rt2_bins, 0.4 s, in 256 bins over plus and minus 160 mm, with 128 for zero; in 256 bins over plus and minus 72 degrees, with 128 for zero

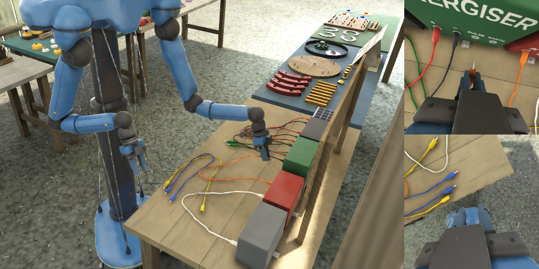R 309 -142 118, 40 0 -91, 0 -100 0, 30. L 596 365 80, 33 10 -94, 30 -95 0, 12. Base. Camera 1254 -770 1079, -57 60 -57, 71 70 4

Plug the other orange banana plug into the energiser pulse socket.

0 128 128 128 128 128 128 174 160 145 109 128 129 123 254 128 128 128
